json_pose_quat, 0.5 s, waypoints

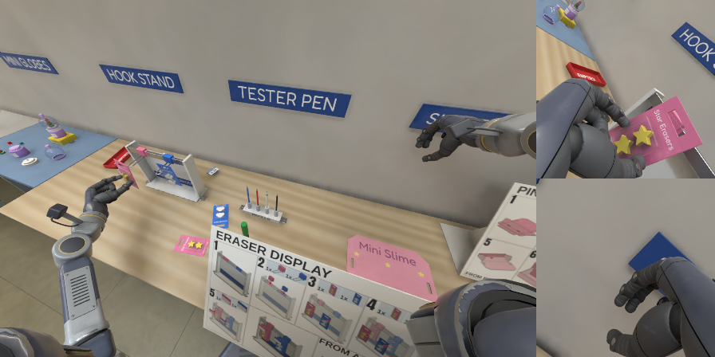R 453 -442 320, 32 -8 -94, 91 -23 33, 27, tips 16 26 124, 23 67 126, 7 67 125, -10 40 66, -21 39 59. L 568 445 164, 86 -51 -7, -52 -85 -5, 22, tips 15 -22 124, 15 -72 125, 7 -45 63, -10 -42 56, -22 -42 51. Base. Camera 113 -7 597, 70 -6 -71, -8 -100 0
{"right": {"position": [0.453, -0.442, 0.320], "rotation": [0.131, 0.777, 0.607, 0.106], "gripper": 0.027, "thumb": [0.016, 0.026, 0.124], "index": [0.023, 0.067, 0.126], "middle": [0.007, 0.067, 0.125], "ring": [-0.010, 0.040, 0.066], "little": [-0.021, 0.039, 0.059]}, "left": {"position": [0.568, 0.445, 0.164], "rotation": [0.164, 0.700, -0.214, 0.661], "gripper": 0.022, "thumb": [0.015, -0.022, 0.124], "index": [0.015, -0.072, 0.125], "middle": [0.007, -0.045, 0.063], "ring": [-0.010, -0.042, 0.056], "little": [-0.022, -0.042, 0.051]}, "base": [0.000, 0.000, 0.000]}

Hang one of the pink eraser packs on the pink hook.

{"right": {"position": [0.453, -0.443, 0.320], "gripper": 0.026, "thumb": [0.016, 0.025, 0.124], "middle": [0.007, 0.068, 0.125], "ring": [-0.010, 0.040, 0.065], "little": [-0.021, 0.040, 0.059]}, "left": {"position": [0.595, 0.461, 0.118], "rotation": [0.214, 0.663, -0.128, 0.706], "gripper": 0.006, "thumb": [0.016, -0.032, 0.122], "index": [0.016, -0.061, 0.123], "middle": [0.007, -0.044, 0.064], "ring": [-0.011, -0.042, 0.057], "little": [-0.021, -0.041, 0.051]}}
